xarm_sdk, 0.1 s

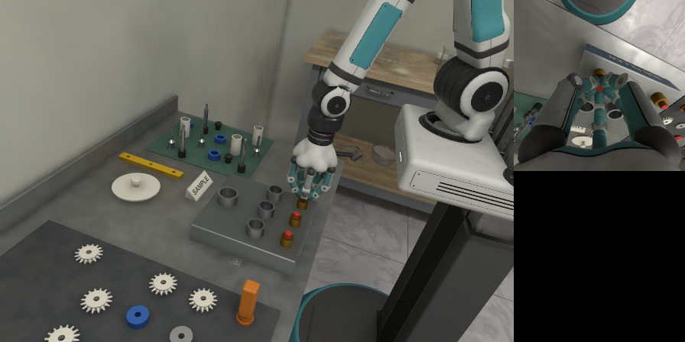R 346 134 96, 0 0 -100, 56 83 0, 10, tips 0 -12 147, 12 -4 146, 8 11 146, -7 11 147, -12 -4 146. Base. Camera 329 923 638, 15 -82 -54, -95 -27 15
arm.set_servo_cartesian([346.1, 133.6, 96.4, -180.0, 0.1, 145.8])
arm.set_gripper_position(51)
arm.move_thumb(0.0, -12.3, 146.7)
arm.move_index(12.2, -3.7, 146.2)
arm.move_middle(7.6, 10.6, 146.4)
arm.move_ring(-7.4, 10.7, 146.5)
arm.move_little(-11.9, -4.1, 146.0)
base.move(0.0, 0.0, 0.0)

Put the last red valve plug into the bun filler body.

arm.set_servo_cartesian([346.4, 133.6, 91.2, -180.0, 0.1, 145.8])
arm.set_gripper_position(0)
arm.move_thumb(0.0, 1.1, 139.1)
arm.move_index(-4.9, 2.2, 135.2)
arm.move_middle(-3.7, -4.6, 134.9)
arm.move_ring(3.9, -4.8, 135.2)
arm.move_little(5.0, 0.2, 135.0)
